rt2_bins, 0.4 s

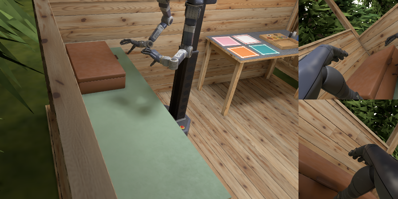R 401 -244 200, 83 -8 -55, 54 -5 84, 96, tips 15 -12 123, 21 105 124, 4 106 126, -13 104 121, -27 99 105. L 409 194 315, 32 -70 -64, -27 58 -77, 96, tips 15 12 123, 21 -105 124, 4 -106 125, -13 -107 122, -27 -101 104. Base. Camera 1278 1702 1165, -43 -70 -58, -88 47 9

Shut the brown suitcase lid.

0 117 130 155 130 152 129 0 128 128 128 128 128 128 128 128 128 128 129 128 128 130 128 128 128 128 128 128 128 0 128 128 128 128 128 128 128 128 128 128 128 128 128 128 128 128 128 128
